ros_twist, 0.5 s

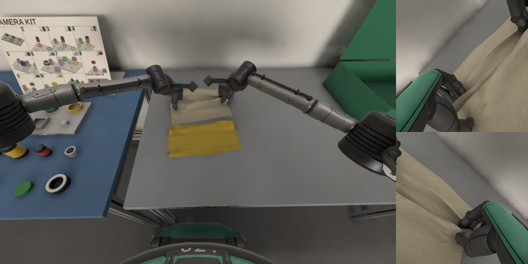R 646 -109 15, 0 0 -100, 99 10 0, 0, tips 17 46 121, 22 59 125, 4 58 124, -13 54 122, -27 56 109. L 633 89 16, 4 1 -100, -99 16 -4, 45, tips 13 -17 124, 21 -76 125, 4 -77 125, -13 -76 122, -28 -78 110. Base. Head 0 46. Camera 138 0 473, 59 0 -81, 0 -100 0

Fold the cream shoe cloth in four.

right_twist: {linear: {x: 0.000, y: 0.000, z: 0.000}, angular: {x: 0.00, y: 0.00, z: 0.00}}
right_gripper: {position: 0.000}
right_thumb: {thumb_x: 0.000, thumb_y: 0.000, thumb_z: 0.000}
right_index: {index_x: 0.000, index_y: 0.000, index_z: 0.000}
right_middle: {middle_x: 0.000, middle_y: 0.000, middle_z: 0.000}
right_ring: {ring_x: 0.000, ring_y: 0.000, ring_z: 0.000}
right_little: {little_x: 0.000, little_y: 0.000, little_z: 0.000}
left_twist: {linear: {x: 0.001, y: -0.001, z: 0.000}, angular: {x: 0.00, y: 0.00, z: 0.00}}
left_gripper: {position: 0.018}
left_thumb: {thumb_x: 0.002, thumb_y: -0.029, thumb_z: -0.004}
left_index: {index_x: 0.000, index_y: 0.019, index_z: -0.001}
left_middle: {middle_x: 0.000, middle_y: 0.015, middle_z: 0.000}
left_ring: {ring_x: 0.000, ring_y: 0.011, ring_z: 0.000}
left_little: {little_x: 0.000, little_y: 0.012, little_z: -0.001}
cmd_vel: {linear: {x: 0.000, y: 0.000}, angular: {z: 0.000}}
head: {pan: 0.00, tilt: 0.00}
